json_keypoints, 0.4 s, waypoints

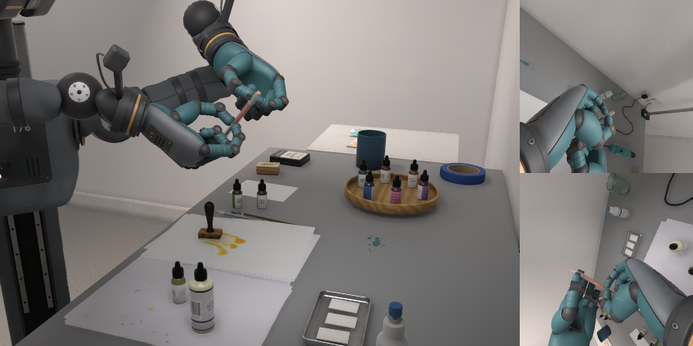R 397 319 292, -20 98 8, 65 19 -74, 0, tips 17 38 105, 19 53 108, 7 44 66, -9 40 59, -20 38 54. L 448 319 329, 81 -47 -35, -30 -84 44, 0, tips 21 -37 107, 19 -55 107, 7 -43 65, -10 -40 58, -21 -38 54. Camera 1082 43 470, -86 39 -33, 41 91 0
{"right": {"points": [421.5, 202.0, 281.9, 391.0, 317.2, 299.0, 403.9, 321.1, 284.2], "thumb": [16.5, 38.0, 105.1], "index": [19.0, 53.1, 107.9], "middle": [6.6, 43.6, 65.8], "ring": [-9.5, 40.1, 59.0], "little": [-20.3, 38.2, 54.2]}, "left": {"points": [351.1, 375.1, 370.8, 445.3, 310.2, 333.3, 451.2, 327.1, 324.4], "thumb": [20.8, -36.8, 106.6], "index": [18.9, -54.8, 107.3], "middle": [6.7, -43.5, 65.1], "ring": [-9.9, -40.5, 58.1], "little": [-20.9, -37.8, 53.8]}}

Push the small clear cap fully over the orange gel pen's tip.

{"right": {"points": [424.6, 201.4, 286.1, 394.5, 316.6, 303.9, 407.5, 320.5, 289.2], "thumb": [20.9, 58.6, 90.4], "index": [24.0, 31.4, 90.0], "middle": [6.5, 43.5, 66.5], "ring": [-9.7, 40.3, 59.6], "little": [-20.2, 37.8, 54.4]}, "left": {"points": [351.8, 374.0, 368.5, 445.5, 308.8, 329.9, 451.4, 325.7, 320.9], "thumb": [21.3, -59.1, 90.7], "index": [23.7, -34.8, 91.9], "middle": [6.7, -43.5, 65.9], "ring": [-10.0, -40.7, 57.6], "little": [-20.3, -37.7, 54.0]}}
